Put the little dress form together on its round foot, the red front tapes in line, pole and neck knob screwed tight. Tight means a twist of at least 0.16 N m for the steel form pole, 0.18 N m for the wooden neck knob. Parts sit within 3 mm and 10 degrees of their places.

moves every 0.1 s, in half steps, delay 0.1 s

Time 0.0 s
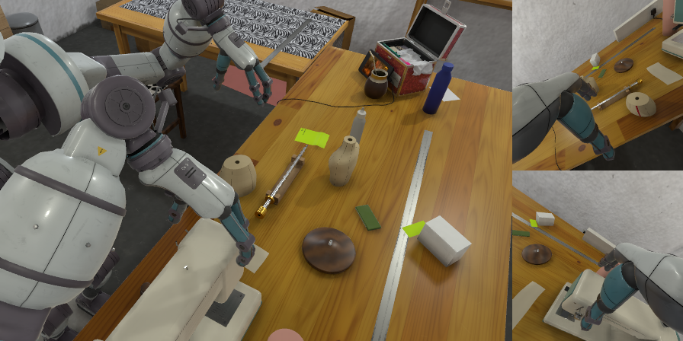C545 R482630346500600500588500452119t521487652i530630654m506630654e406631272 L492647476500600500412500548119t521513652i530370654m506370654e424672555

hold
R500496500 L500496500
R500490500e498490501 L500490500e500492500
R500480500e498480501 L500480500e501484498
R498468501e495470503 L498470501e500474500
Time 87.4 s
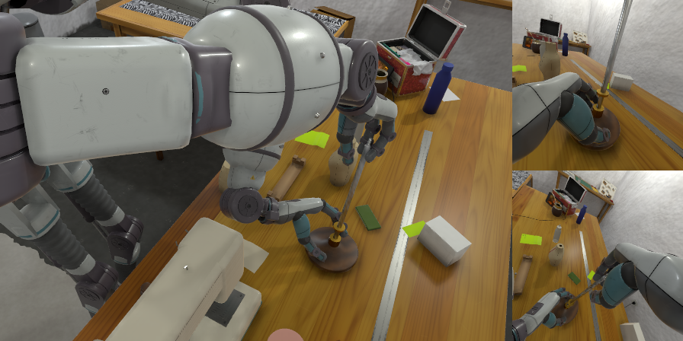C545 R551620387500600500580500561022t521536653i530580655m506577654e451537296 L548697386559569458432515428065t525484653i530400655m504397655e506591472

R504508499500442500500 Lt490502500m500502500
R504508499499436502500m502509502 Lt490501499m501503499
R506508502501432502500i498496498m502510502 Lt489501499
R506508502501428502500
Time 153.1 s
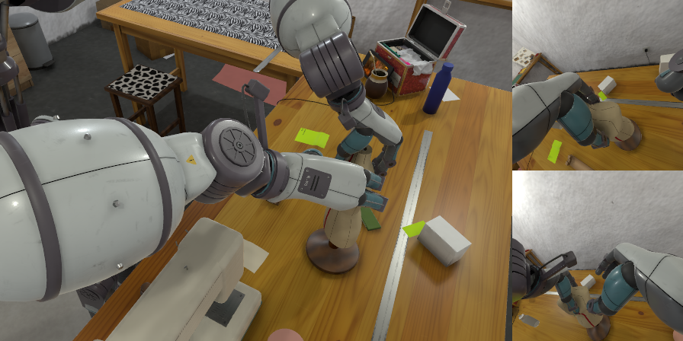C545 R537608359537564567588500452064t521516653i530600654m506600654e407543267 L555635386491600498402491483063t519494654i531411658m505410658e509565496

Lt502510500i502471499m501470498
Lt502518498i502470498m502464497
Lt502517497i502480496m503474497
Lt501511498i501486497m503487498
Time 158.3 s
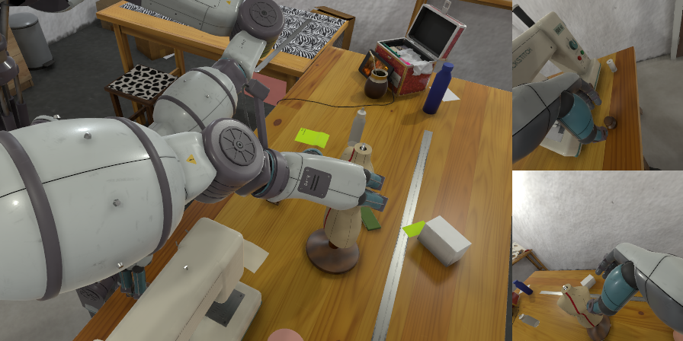C545 R537608359537564567588500452064t521516653i530600654m506600654e407543267 L441686357500600500497500600053t521478653i533405654m509405654e502601477

L498528501t500490500i500509500m500510500
L499538502t500489500i500510500m500511500e491522502
L498544501t500490500i500511500m500511500e489526501
L498544501t500491500i500510500m500505500e489528503
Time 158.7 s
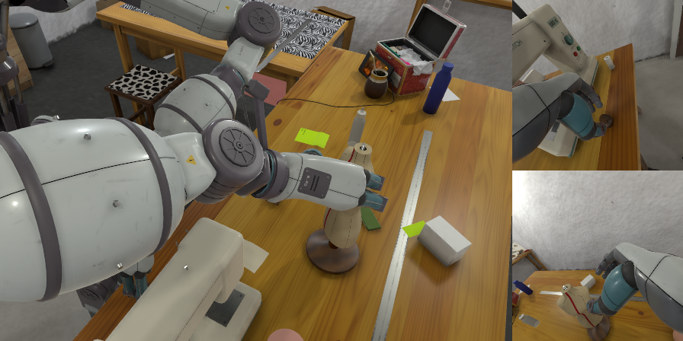C545 R537608359537564567588500452064t521516653i530600654m506600654e407543267 L441693357499600500497500600028t522466653i533418655m509419655e501606477

L500536500t500497500i500505500m500505500e491524504
L500526500t500497500i500503500e493516502
L500514500t500498499m500502499e496508501
L500508500t501491497i499505498m500504498e498504501
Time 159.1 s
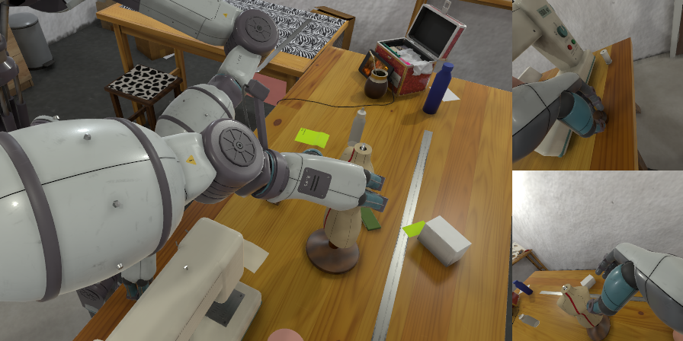C545 R537608359537564567588500452064t521516653i530600654m506600654e407543267 L441699357500600500497500600019t522462653i534423655m509423654e499610478

Lt501485496i499507498m500506498e499502502
Lt501486496m500506498
Lt501485496i499507498m499507498
hold
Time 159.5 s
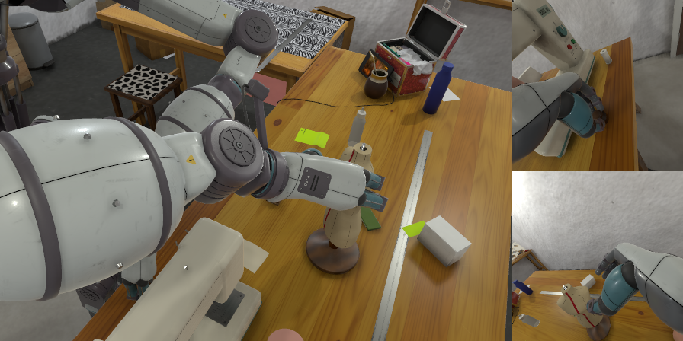C545 R537608359537564567588500452064t521516653i530600654m506600654e407543267 L441699357500600500497500600017t522461653i534424654m509423654e499610478

Lt501486496
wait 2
Lt502488497m500506498
L499502502
L499498502
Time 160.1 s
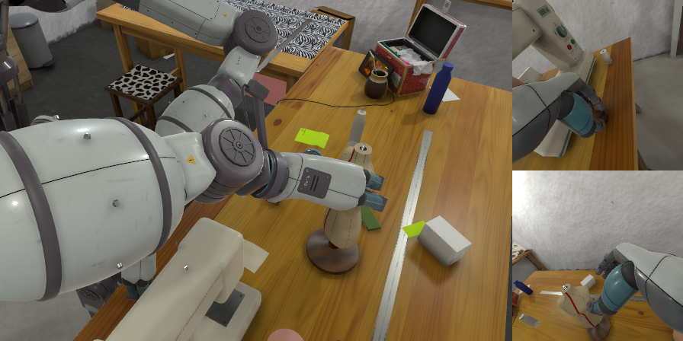C545 R537608359537564567588500452064t521516653i530600654m506600654e407543267 L441699357500600500497500600017t521461653i534424654m508423654e499610478

L500488500
L500474500i499506498m500505498
L500456500t501489497
L500444500e517462498
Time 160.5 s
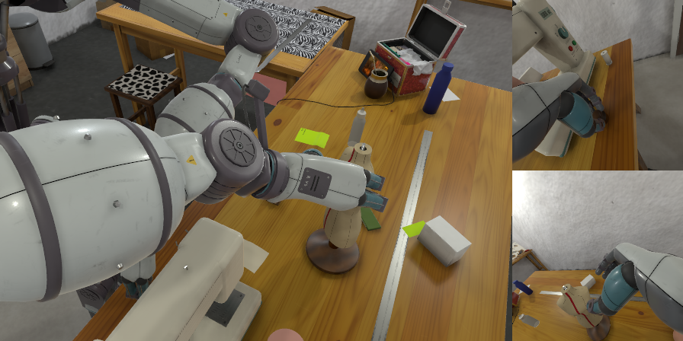C545 R537608359537564567588500452064t521516653i530600654m506600654e407543267 L441695357500600500497500600017t522461653i534424654m509423654e500607478

L500448500e516464496
L500462500e511472497
L498480499
hold
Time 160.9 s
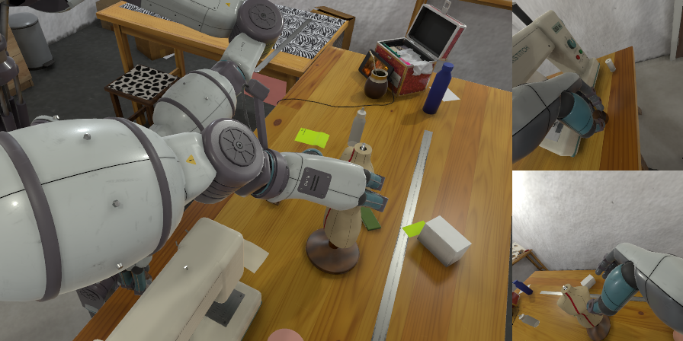C545 R537608359537564567588500452064t521516653i530600654m506600654e407543267 L440686357500600500497500600017t521461653i534424654m509423654e503601477

hold
hold
L504492516496496505500
L507482533494490513500
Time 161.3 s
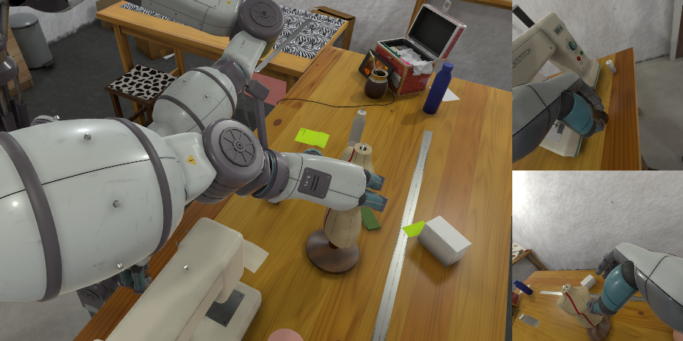C545 R537608358537564567588500452064t521516653i530600654m506600654e407543267 L441685358498600499496501600017t521461653i534424654m509423654e503602479

L515466560491484525500
L524454577491478533500e493482631
L535446584492476537500e491462639
L540442581494478538500e489444630
